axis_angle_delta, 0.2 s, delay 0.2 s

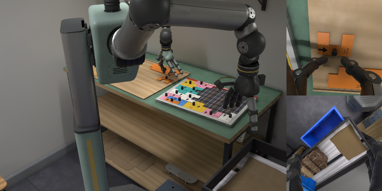R 383 -499 339, 0 0 -100, 0 100 0, 126, tips 0 -75 145, 23 74 147, 0 74 147, -23 74 147. L 402 482 62, 0 -1 -100, -56 83 -1, 25, tips 0 22 145, 23 -99 132, 0 -20 147, -23 -103 129. Base. Camera -60 -1249 873, 15 86 -48, 98 -20 -5

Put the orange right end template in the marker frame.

right position: 0.0 0.0 0.0; index: 0.0 0.0 0.0; middle: 0.0 0.0 0.0; ring: 0.0 0.0 0.0
left position: 0.0 -0.2 -0.1; rotation: 0.29 -0.17 -0.94 0.4; thumb: 0.0 0.0 0.0; index: 0.0 -0.4 -0.4; middle: 0.0 0.0 0.0; ring: 0.0 0.0 0.0
base: 0.0 0.0 0.0
